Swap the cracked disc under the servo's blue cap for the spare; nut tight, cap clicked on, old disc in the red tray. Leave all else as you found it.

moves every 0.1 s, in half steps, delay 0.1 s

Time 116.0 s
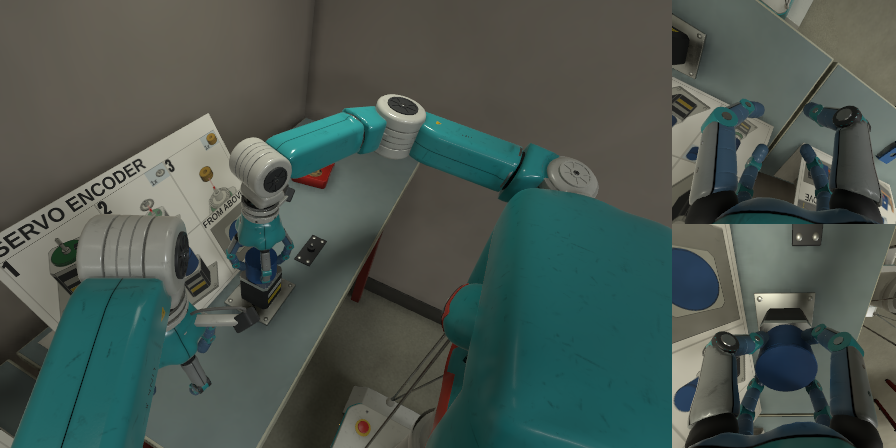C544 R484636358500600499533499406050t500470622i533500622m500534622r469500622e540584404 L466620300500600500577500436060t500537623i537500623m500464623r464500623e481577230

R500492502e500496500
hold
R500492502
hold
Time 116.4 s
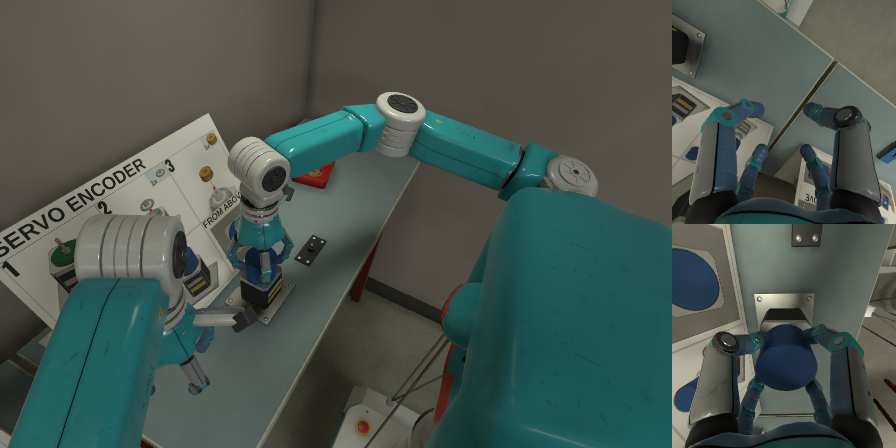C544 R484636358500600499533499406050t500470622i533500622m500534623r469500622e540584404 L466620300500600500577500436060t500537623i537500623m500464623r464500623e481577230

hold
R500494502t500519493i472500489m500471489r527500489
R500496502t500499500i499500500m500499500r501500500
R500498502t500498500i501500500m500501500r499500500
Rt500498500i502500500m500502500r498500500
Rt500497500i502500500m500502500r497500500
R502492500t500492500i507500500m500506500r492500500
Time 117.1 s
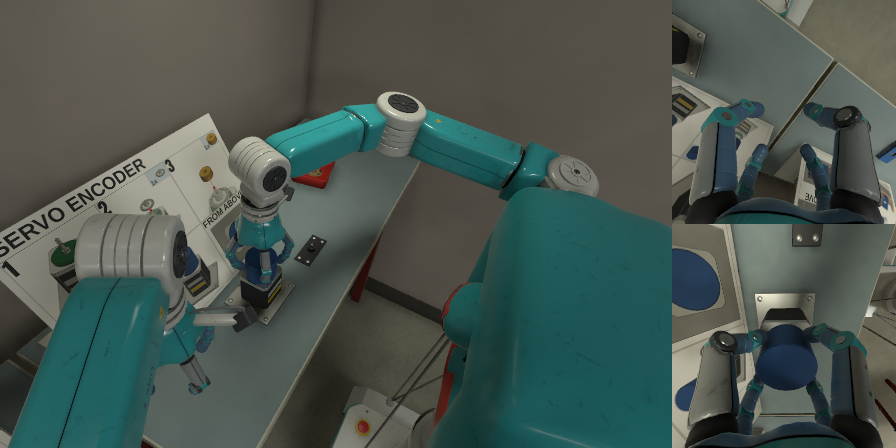C544 R484636359500600500533500406056t500467623i536500623m500537623r467500623e540584404 L466620300500600500577500436060t500537623i537500623m500464623r464500623e481577230

R502470500t500484501i517500500m500516500r483500501
R504446500t500484500i515500500m500518499r484500500
R513420509t500489500i510500500m500510500r488500500
R528408523t500495500
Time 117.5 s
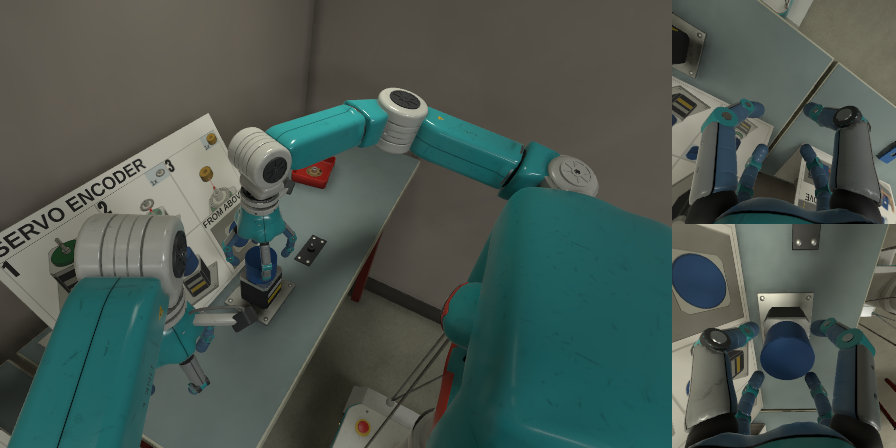C544 R484629359500600500533500406086t500452623i550500623m500552623r452500623e541579405 L466620300500600500577500436060t500537623i537500623m500464623r464500623e481577230

R550422543m500499500
R569444558t500499500e545470576
R578458569e557476585
R578462567e559484580
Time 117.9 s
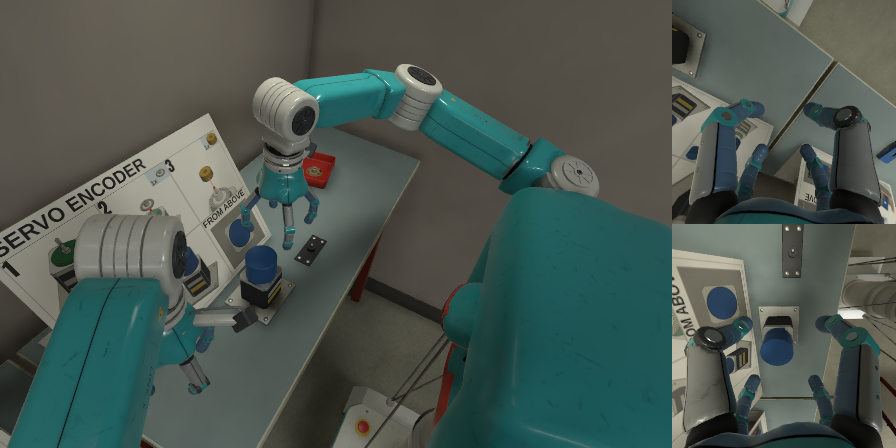C544 R495614369499600500533500406090t500449623i552500623m500552623r449500623e550572420 L466620300500600500577500436060t500537623i537500623m500464623r464500623e481577230

R565472554e551488561
R547480538
R524488518
R509494507
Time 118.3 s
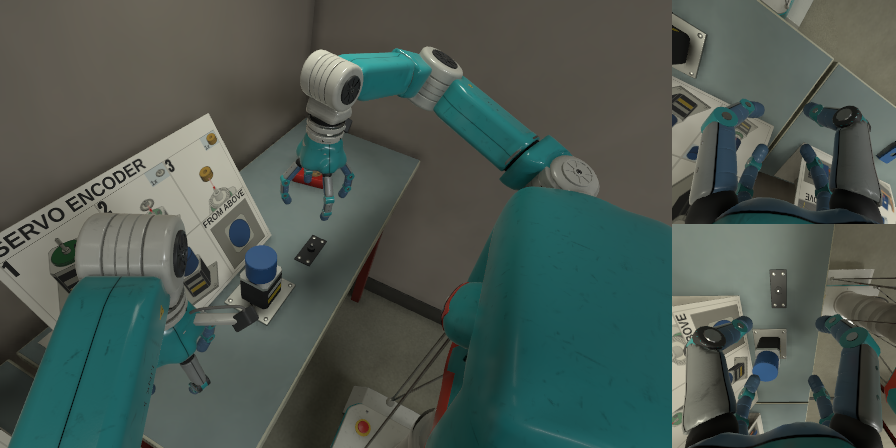C544 R508609380499600500533500406090t500448623i552500623m500552623r449500623e559570430 L466620300500600500577500436060t500537623i537500623m500464623r464500623e481577230

hold
hold
hold
hold
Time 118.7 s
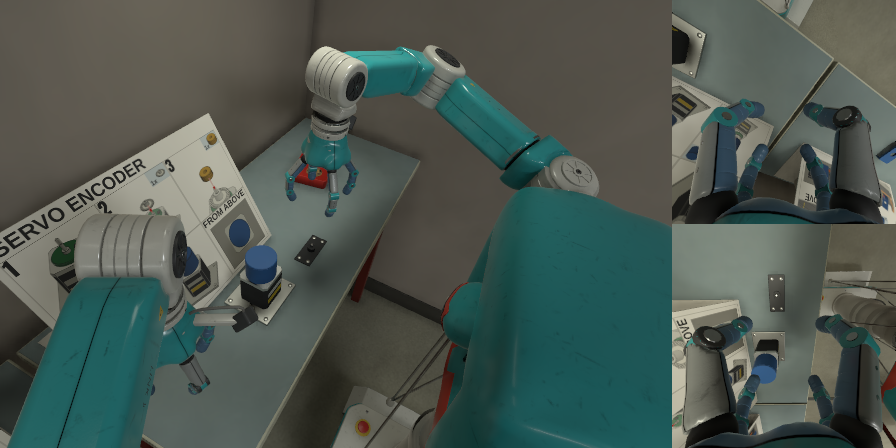C544 R508609380500600500533500406090t500448623i552500623m500552623r449500623e559570430 L466620300500600500577500436060t500537623i537500623m500464623r464500623e481577230

hold
hold
hold
hold
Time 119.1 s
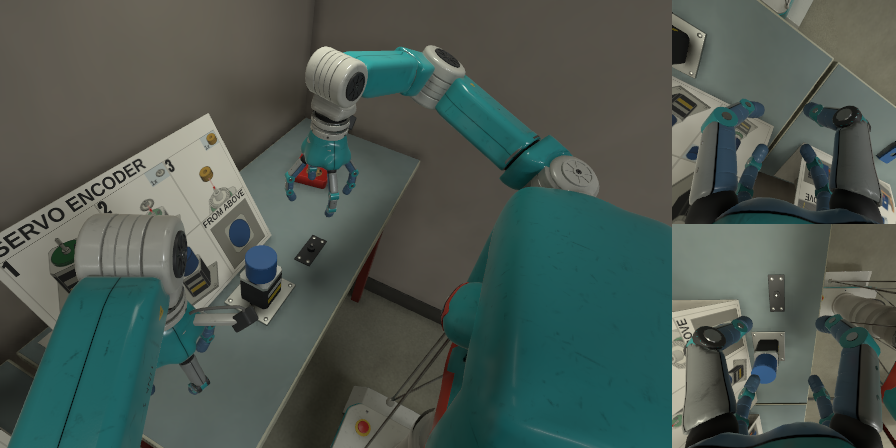C544 R508609380500600500533500406090t500448623i552500623m500552623r449500623e559570430 L466620300500600500577500436060t500537623i537500623m500464623r464500623e481577230

done
